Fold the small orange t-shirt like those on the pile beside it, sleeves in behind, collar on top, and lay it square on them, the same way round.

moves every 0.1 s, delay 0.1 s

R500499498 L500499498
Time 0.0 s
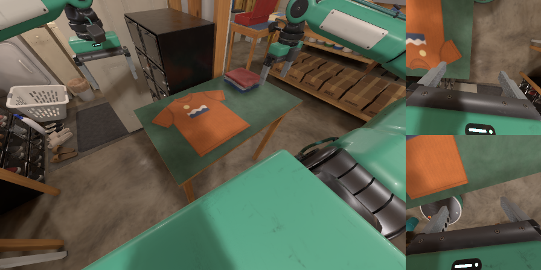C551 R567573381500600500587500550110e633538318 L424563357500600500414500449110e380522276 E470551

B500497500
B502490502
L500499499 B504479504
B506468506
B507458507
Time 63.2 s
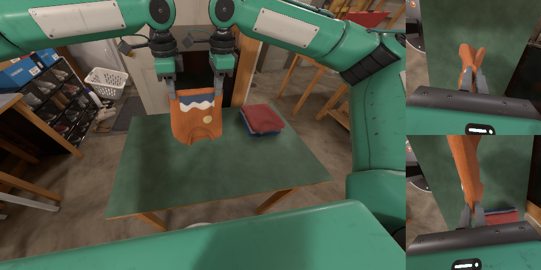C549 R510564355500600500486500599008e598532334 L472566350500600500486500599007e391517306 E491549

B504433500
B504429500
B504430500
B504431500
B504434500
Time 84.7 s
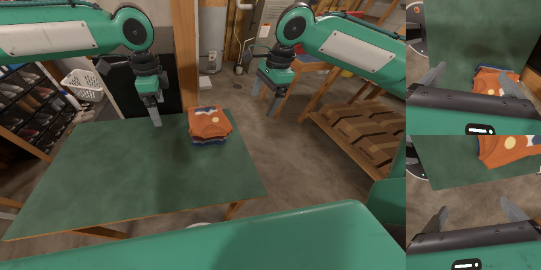C549 R548572350499600500484500599110e631541312 L462572338500600500485500599110e378518298 E491549

hold
hold
hold
hold
hold
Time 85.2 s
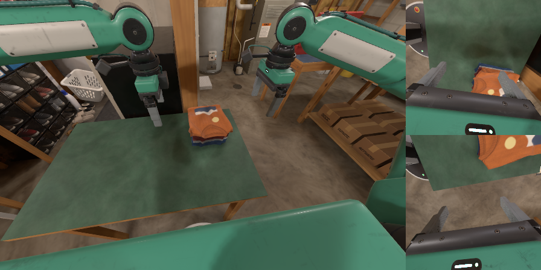C549 R548572350499600500484500599110e631541312 L462572338500600500485500599110e378518298 E491549

done
